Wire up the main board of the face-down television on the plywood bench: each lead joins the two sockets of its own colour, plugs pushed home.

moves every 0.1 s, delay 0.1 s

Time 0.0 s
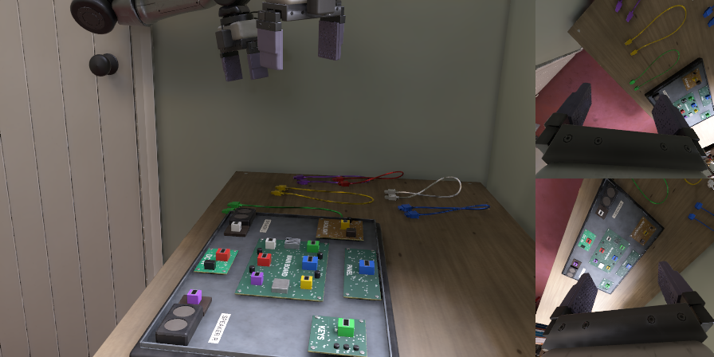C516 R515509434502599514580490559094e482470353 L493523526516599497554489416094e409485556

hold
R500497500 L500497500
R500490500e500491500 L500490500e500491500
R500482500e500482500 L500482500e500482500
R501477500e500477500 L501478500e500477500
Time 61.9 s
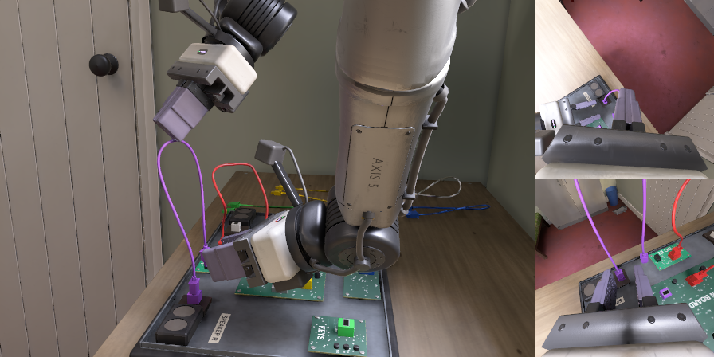C516 R489563390420540544548499588030e524475327 L474527397443570457440500580000e492494498

R506500511500515500500
R505501510500513500500
R503500507500510500500
R502500504500506500500
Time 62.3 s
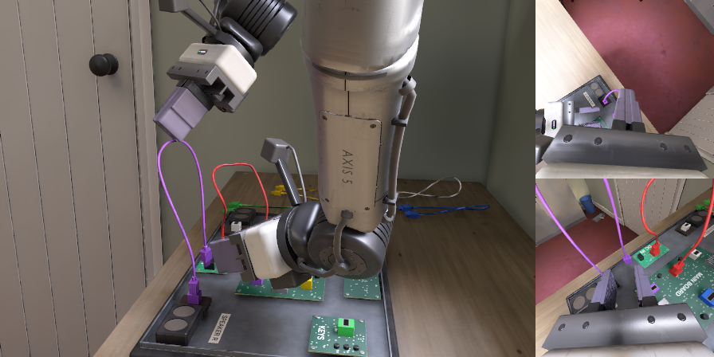C516 R492563395432540561566500575030e518473328 L474527397443570457440500580000e492494498

R502500502
R501500501500501500500
hold
hold
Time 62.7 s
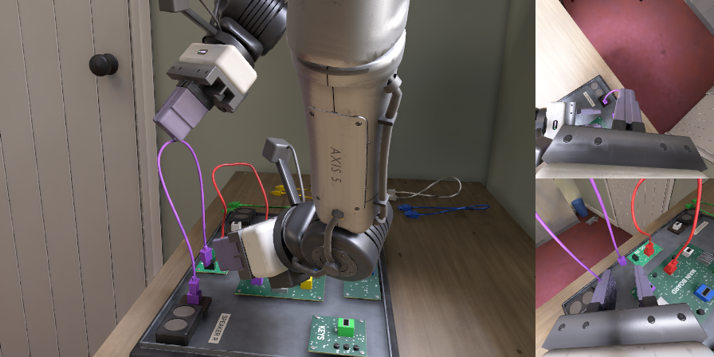C516 R493563396435540565571500571030e516472328 L474527397443570457440500580000e492494498

R498501502501498500500
R496501504502495499500
R492502507503492498500
R488503509503490497500
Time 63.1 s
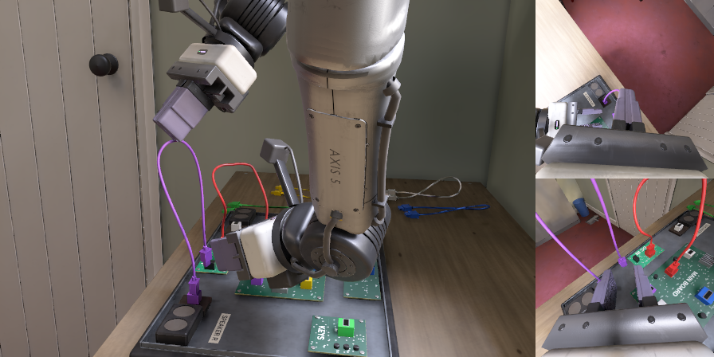C516 R492563397433539564569498573030e516473329 L474527397443570457440500580000e492494498

R485503512504489497500
R483502513504490497500
R484502511502494498500
R487501508501497499500
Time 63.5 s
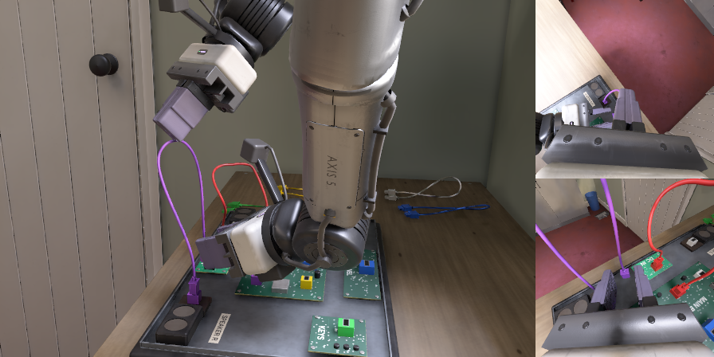C516 R486564401426539555557491582030e518477333 L474527397443570457440500580000e492494498

R492500505
R496500503
hold
hold
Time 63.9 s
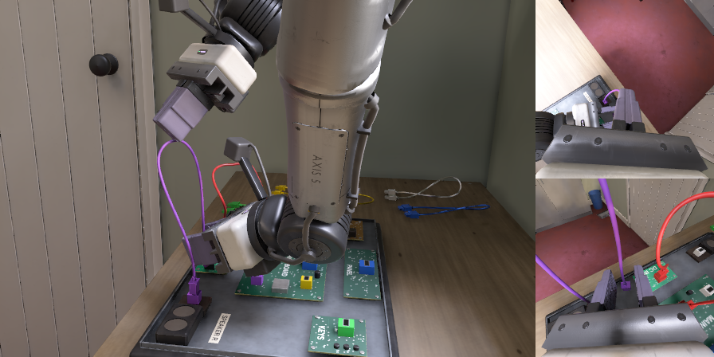C516 R482565404425539554554490583030e516478335 L474527397443570457440500580000e492494498

R500500500500500500470
hold
hold
hold
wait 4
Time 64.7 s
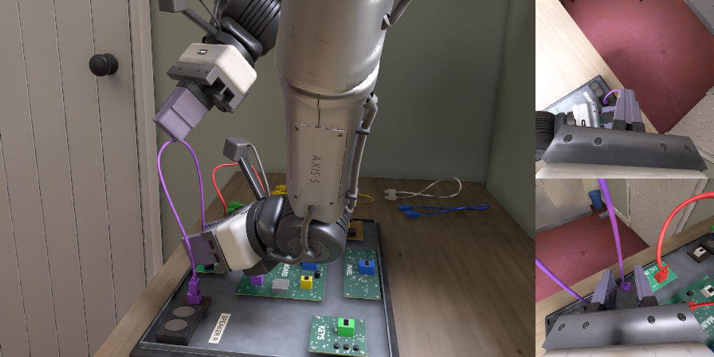C516 R481565404425539554554490583029e516478335 L474527397443570457440500580000e492494498

hold
hold
hold
hold
R504500500499498500500 L500503500
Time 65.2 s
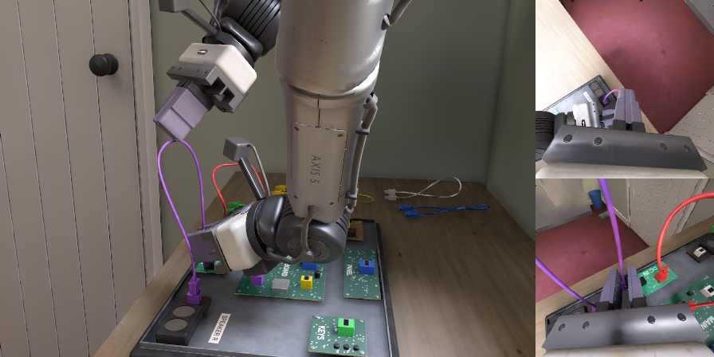C516 R481565404425539554554490583013e516478335 L474527397443570457440500580000e492494498

R508500499498496500500 L499506500
R516500499497493501500 L499511500
R522500498496491502500 L498516500
R527500498496488502500 L497521500
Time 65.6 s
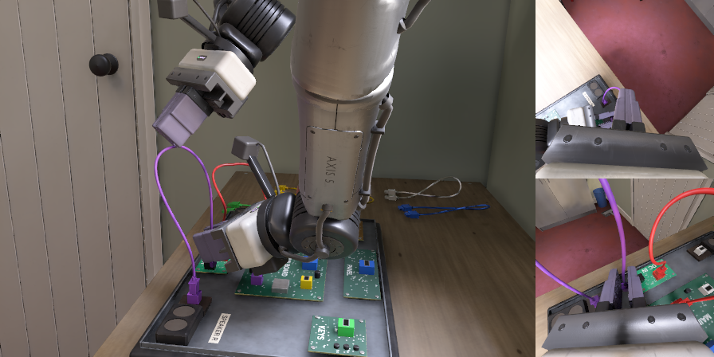C516 R485565404422540548550493586013e520479335 L474529397443570457440500580000e492494498

R528500497496486502500 L497525499
R525500497496484502500 L496526499
R522500497497485501500 L496525499
R513500498499487500500 L497522500
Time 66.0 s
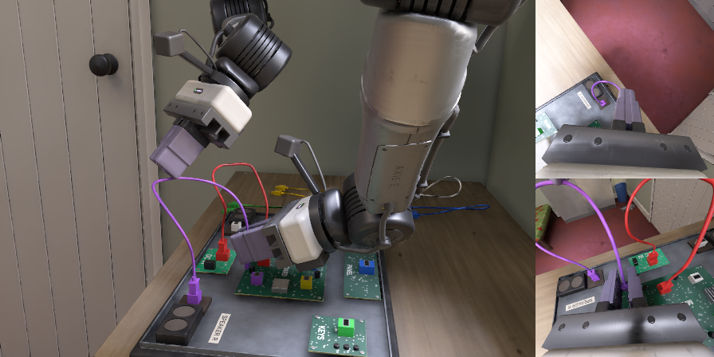C516 R495565403414540532535499594013e532484335 L472538397443570457440500580000e490495497

R505501499500490500500 L498519500
R499501500500493501500 L498513500
R496502501 L498508500
R495501500500499500500 L500504500
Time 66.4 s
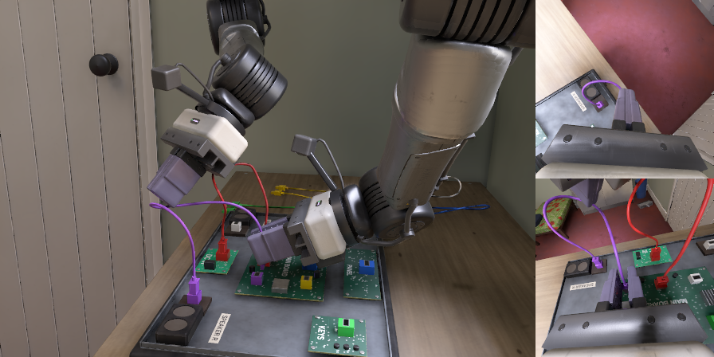C516 R499565402410540515517500599013e538488338 L471547397443570457440500580000e489496495

R495501500
hold
hold
hold
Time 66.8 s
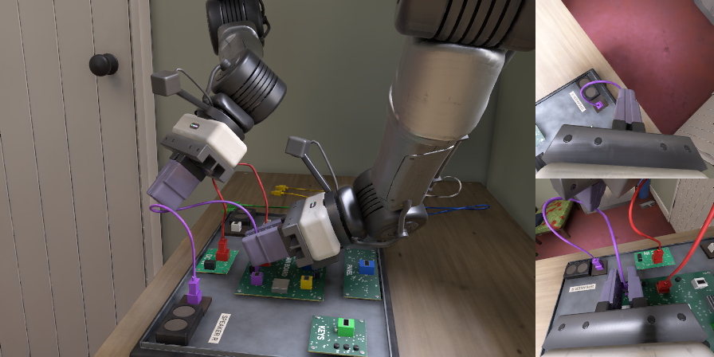C516 R498566402410540514516500599013e537488339 L471548397443570457440500580000e489496495

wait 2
R500501500
R500503500
R500504500501500500500
R501505500
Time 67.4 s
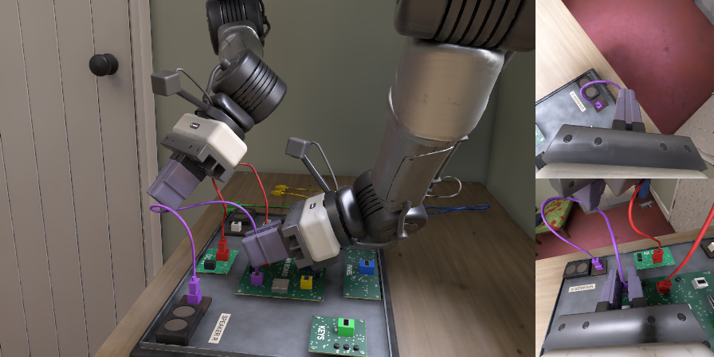C516 R498566402410540515516500599013e537488339 L471548397443570457440500580000e489496495

R501506500
R500508501
R500509500
R500508500
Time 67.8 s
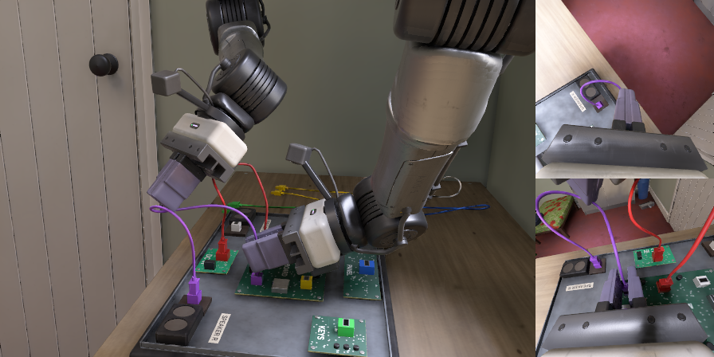C516 R498568402409539515516500599013e537489341 L471548397443570457440500580000e489496495

R500507500
R500506500
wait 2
R500503500500500499500
R500500500500500500517 L499499500500500499521
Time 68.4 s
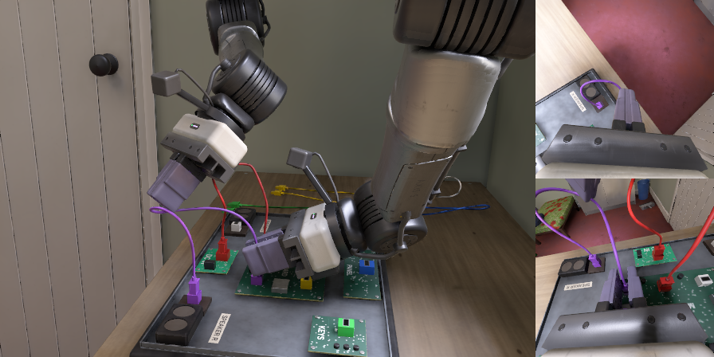C516 R498569402409539515516500599013e538489342 L471549396443570457440500580000e489496495

L500499500
hold
R500499500
hold
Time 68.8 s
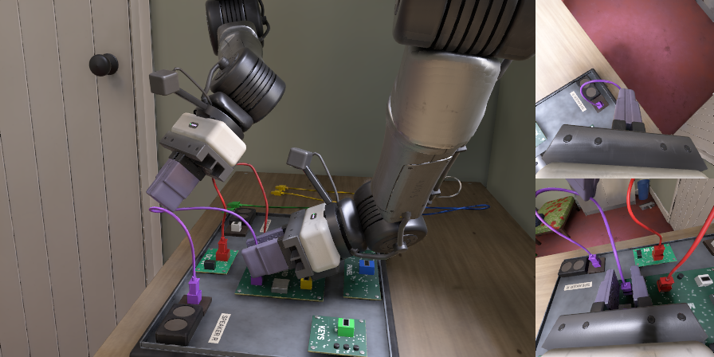C516 R498569402409539515516500599026e538489342 L471548397444571457440500580004e488496495

hold
hold
R503499499 L503496502
R506497499 L506491505
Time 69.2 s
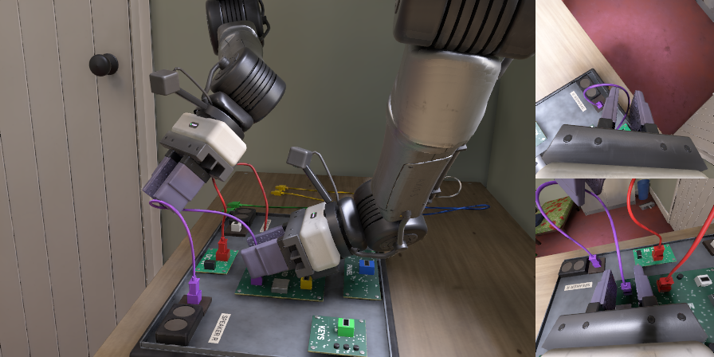C516 R498569402409539515516500599030e538489341 L471548397444571457440500580021e488496495

R511494498 L509481507
R515493498 L511472508
R514494498 L513467509500498500500
R512496499 L515467512500495501500
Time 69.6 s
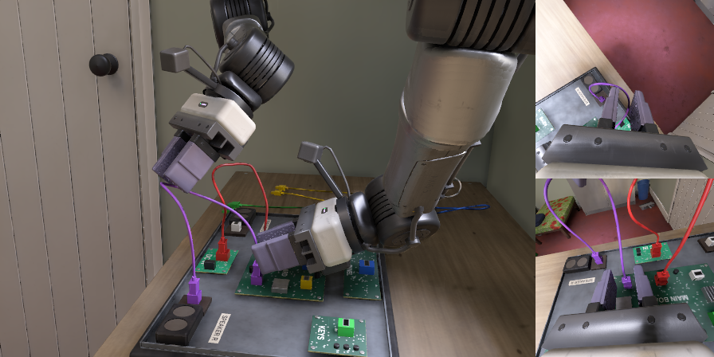C516 R501567402409539515516500599030e540489339 L474542399444571457440500580021e491494499

R506498500 L519475517500491501500
R502499500 L525485520500487500500
L530494524500483500500
L533499527500481500500
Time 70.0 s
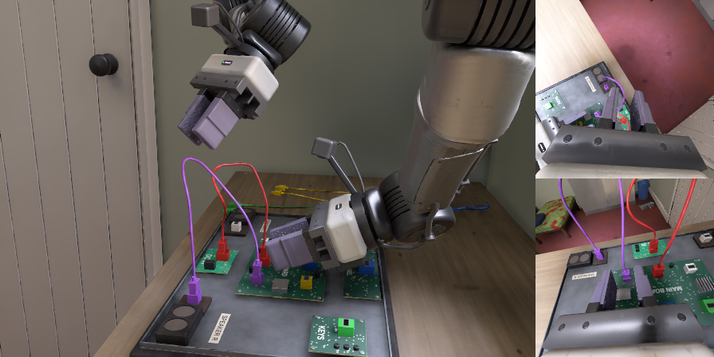C516 R505565401409539515516500599030e541488338 L483530406450571451430500572021e491490509

L534500528500481500500
R500499500 L534500528499481500500
R501494500500501500500 L535500528499481500500
R501487500500503500500 L535500529500481500500
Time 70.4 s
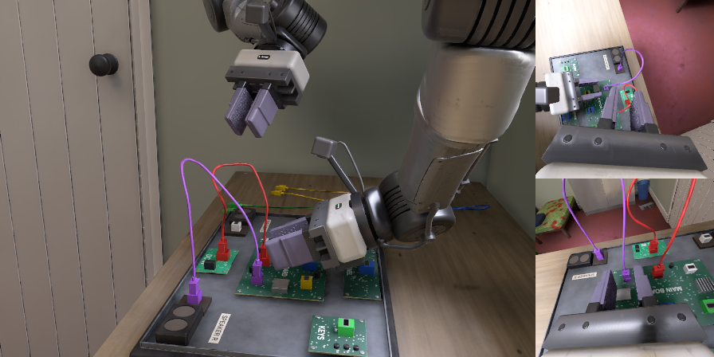C516 R505565401409539515516500599030e541488338 L497529418465571438413500550021e484484521

R502476499500507500500 L535500528500481500500
R503466500499510500500e487481473 L534500528500481500500
R505461506500512499500e485479475 L535501528500481500500
R506463515500513499500 L535500529500482500500
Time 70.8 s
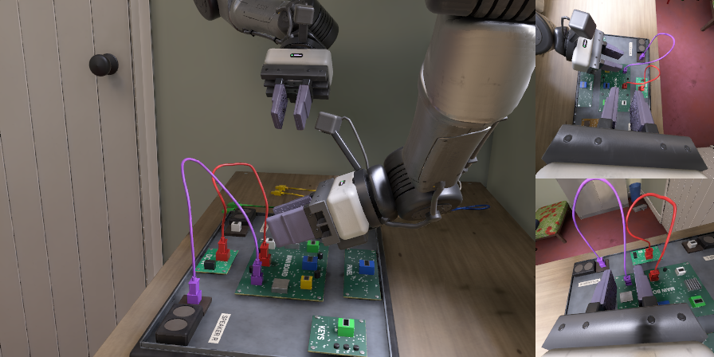C516 R506555401411539523525500597030e539483330 L512529430483570431403500523021e478478530

R507472527500514500500 L536500530499481500500e492488513
R507484539500514500500 L535501530499481500500
R505493549500514500500 L535500531500481500500
R502498553500514500500 L535500530500481499500
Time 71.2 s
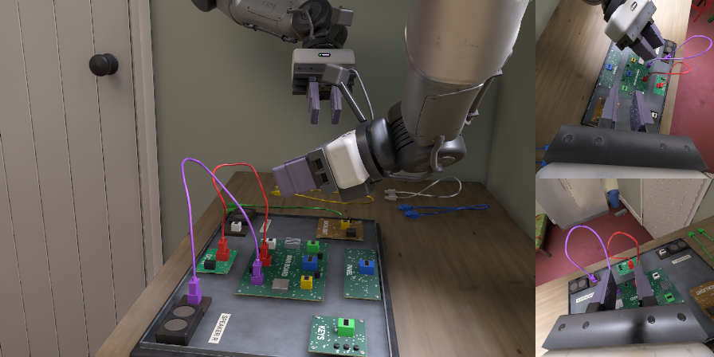C516 R509544411417540539543500590030e532479327 L527529443503570428400500496021e474473535

R495500553500514501500 L535500530500481499500
R487500550501514500500 L534500530500481500500
R482500545501513500500 L534500531500481500500
R481499538500511500500 L534500531500481500500
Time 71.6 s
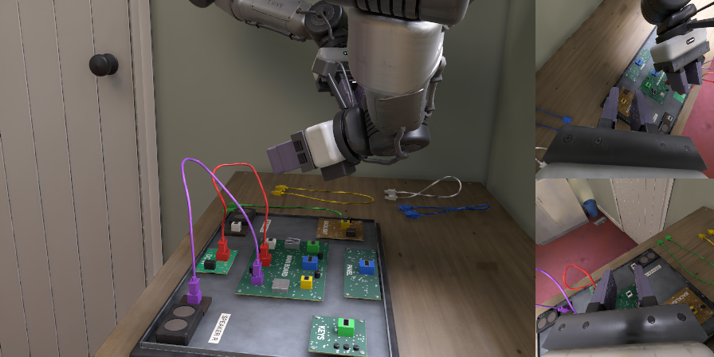C516 R508543431426540554559500581030e523484339 L540529454520569431404500472021e472471537

R486500527500508500500 L535500531500481499500e501499501
R492500516500505499500 L536500530500481499500
R497500507 L536500531500481500500
R499500502500501500500 L534500530500481500500
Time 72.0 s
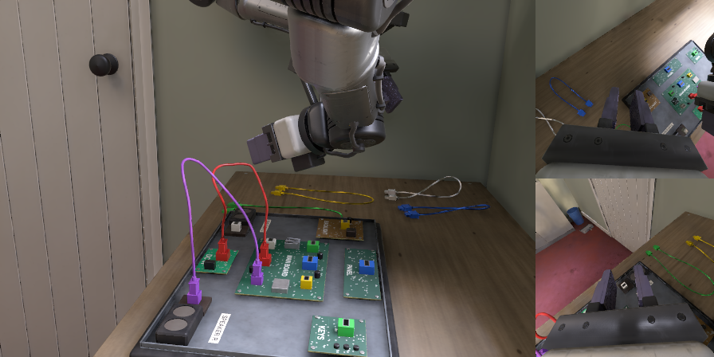C516 R501543446435540564570500571030e514484347 L557529469541569441417500444021e472471537

R500500500 L534502531500481499500
L534504531500481499518
L534507532500481500500
L534509532500481500500
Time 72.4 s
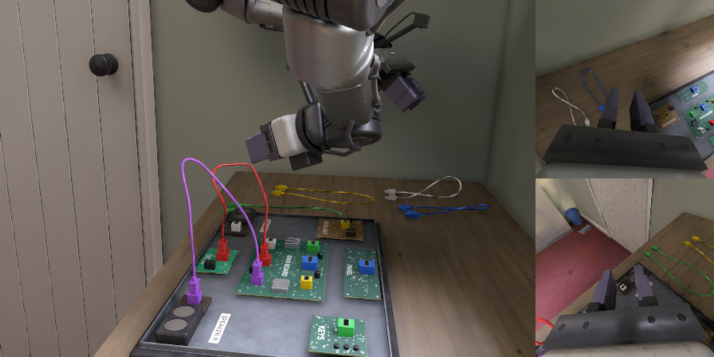C516 R500543447435540565571500571030e514484348 L571530483556569454436500423021e473474534

L534510531500481499500e513511487
L533510531500482499500e515512486
R500500500 L533510532500481500500e516513482
L533510532501481500500e518515480
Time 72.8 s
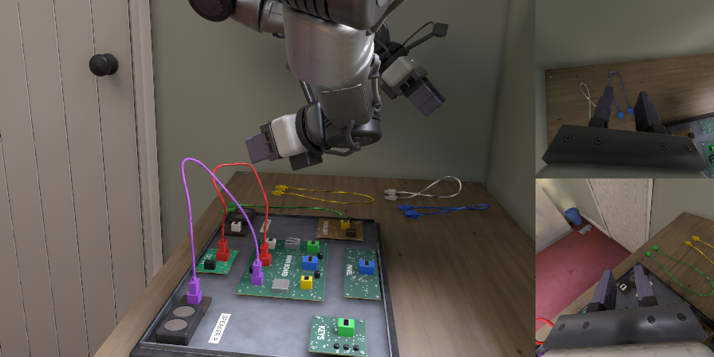C516 R501543447435540565571500571030e514483348 L586534496567568470459500409039e479479529

L533510532501481500500e521514479
L532510531500481500500
L529509528500483500500
L525508524501486500500
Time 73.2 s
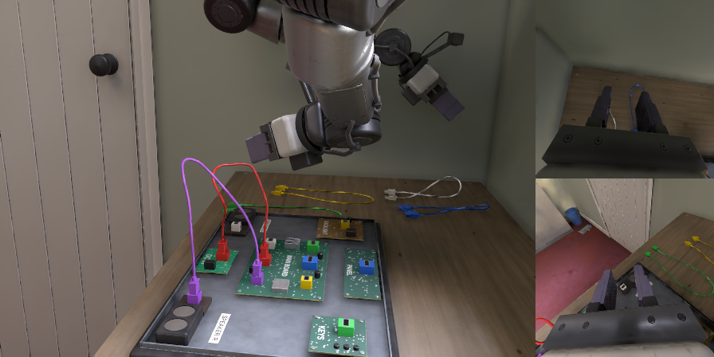C516 R501543447435540565571500571030e514484348 L600538510572568490486500401039e488484520

L518506518501489500500
L512504511501493500500
L505502505500497500500
hold
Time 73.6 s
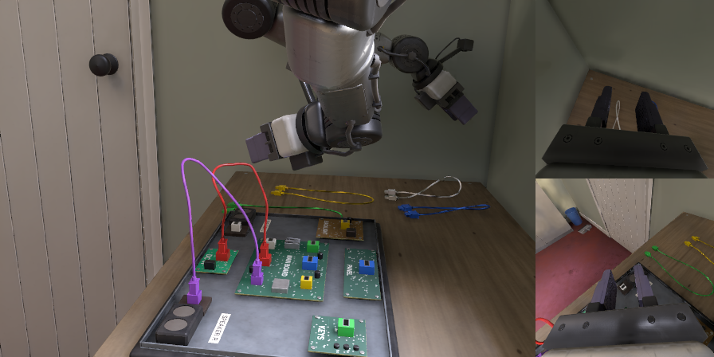C516 R501543447435540565571500571030e514484348 L608541518573568502503500400039e495487514

hold
hold
L500501500
R500505500e497503501 L500505500e500505499
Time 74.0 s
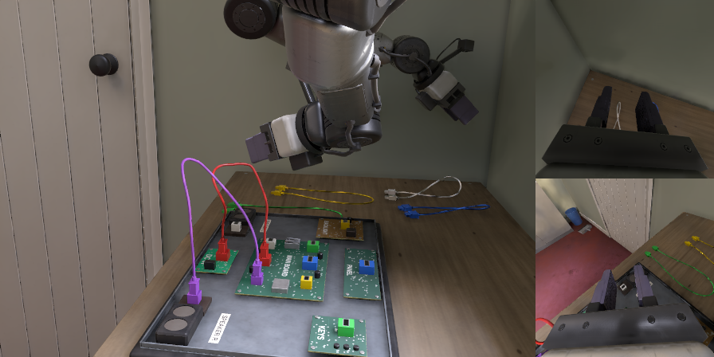C516 R501543446435540565571500571030e514484348 L608541519573568502503500400039e496487514

R500513500e497511501 L500513500e500513499
R500521500e499519501 L500521499e500520499
R500525500e501523501 L500525499e501522499
R500526500e501523502 L501525500e501522499
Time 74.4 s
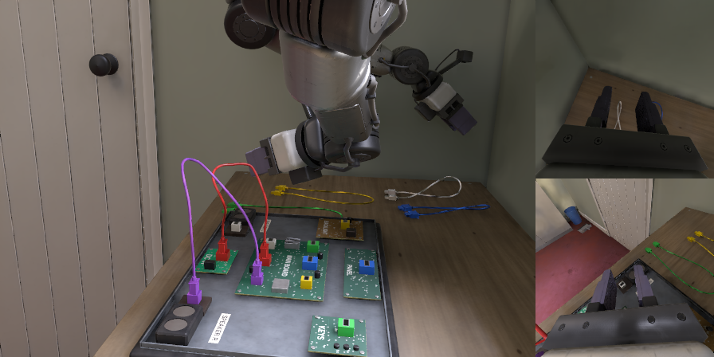C516 R500550446435540565571500571030e513488348 L608547519573568502503500400039e496491513

R500523500e500522501 L500523501e501521500
R500520500e500521500 L500520500e500521501
R500515500e498519498 L500515500e498521502
Re498511497 Le498513502
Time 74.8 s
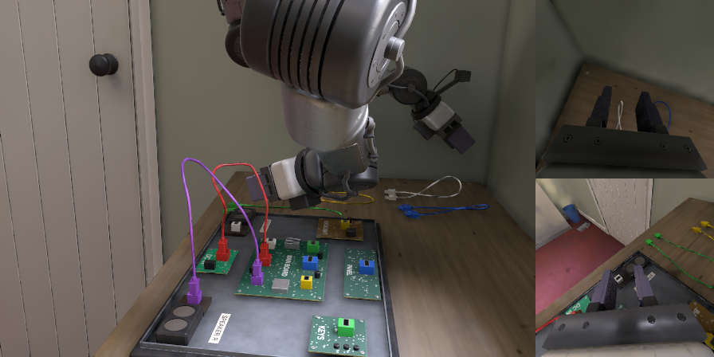C516 R501559447435540565571500571030e514497349 L608557518573568502503500400039e496500513

hold
hold
hold
hold
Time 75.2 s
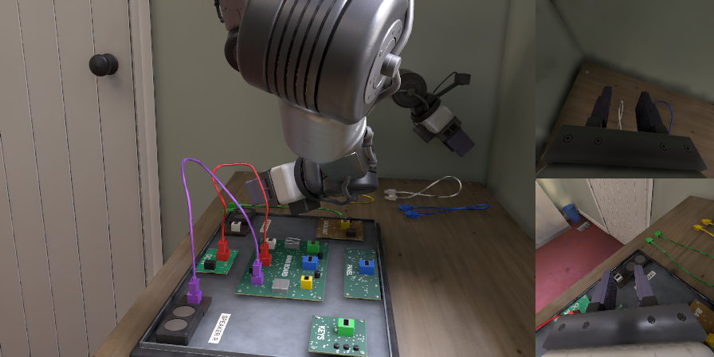C516 R500560446435540565571500571030e513500348 L608558519573568502503500400039e496504514

L500504500500500500482
L500508500
L500513500
L499519500500499500500
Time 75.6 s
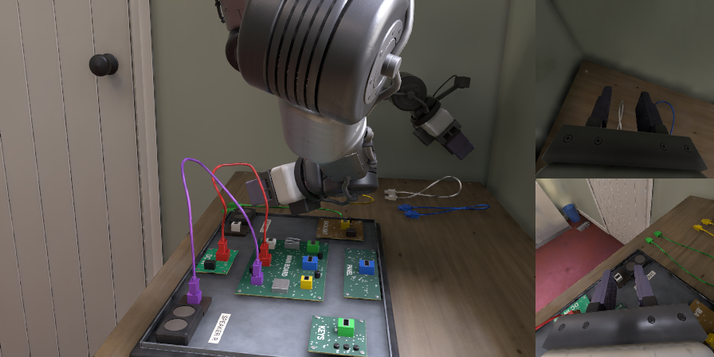C516 R500560446435540565571500571030e513500348 L608560519573568502503500400039e496504513

L499523501
L499524500
L500520500
L500516501
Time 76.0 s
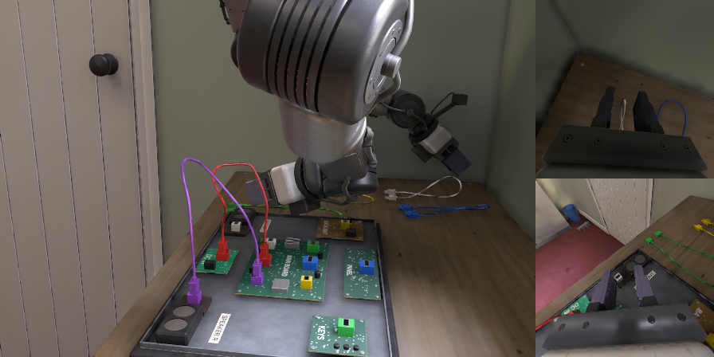C516 R500560446435540565571500571030e513500348 L608569519573568503504500400027e499504511

L500510500
L500505500
hold
hold
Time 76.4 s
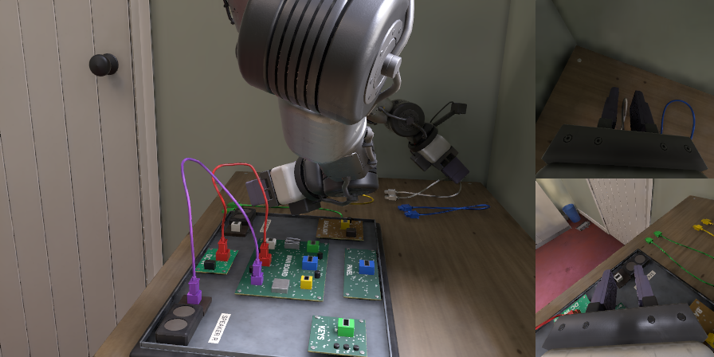C516 R501560446435540565571500571030e513500348 L608573519573568503504500400021e502504510

L500500500501500500479
hold
hold
hold
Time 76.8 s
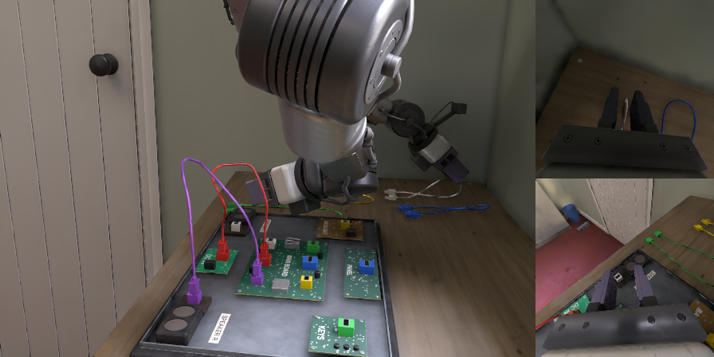C516 R500560446435540565571500571030e513500348 L608573519573568504504501400021e502504509

hold
hold
hold
hold
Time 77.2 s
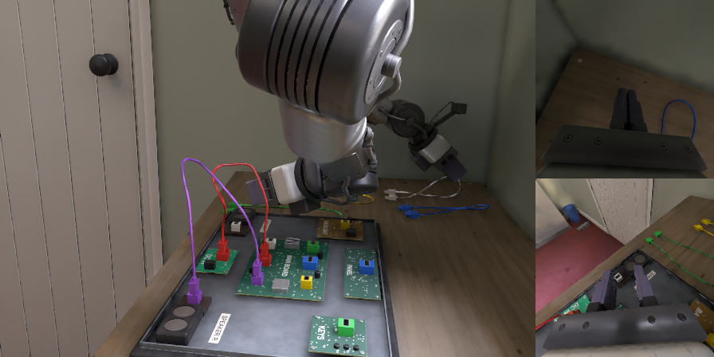C516 R501560446435540565571500571030e513500348 L608573519573568504504501400002e502504509

L500495500
L499488500
L497479500500501500500
L495471500e482497514
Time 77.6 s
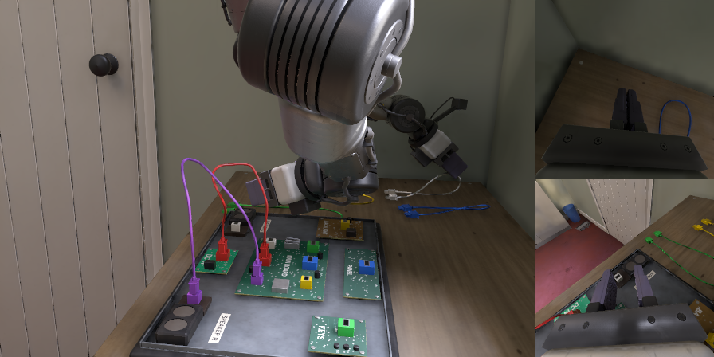C516 R501560446435540565571500571030e513500348 L608570519573568503504501400002e500505510

L490463499500503499500e477495519
L486458498499505500500
L481457498499506500500
L479457497500507500500
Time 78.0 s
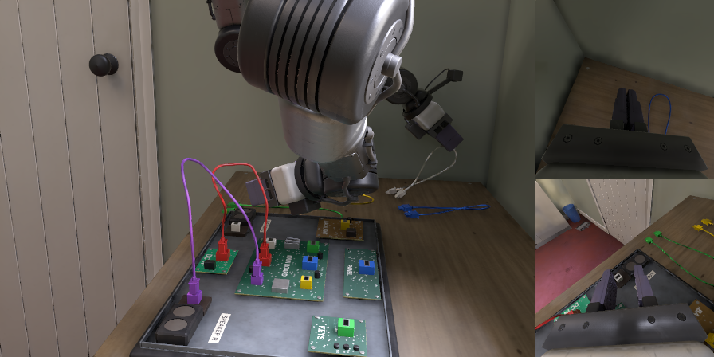C516 R500560446435540565571500571030e513500348 L603553518573568500499500400002e491503517

L480462497500507500500
L484468497500506500500
L489477498500504500500
L493486499500503500500
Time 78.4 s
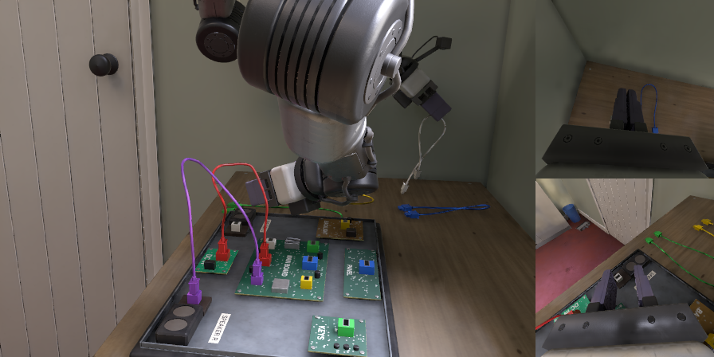C516 R500560446435540565571500571030e513500348 L595538517573568493490501400002e481498525

L497494499
L499498500
hold
hold
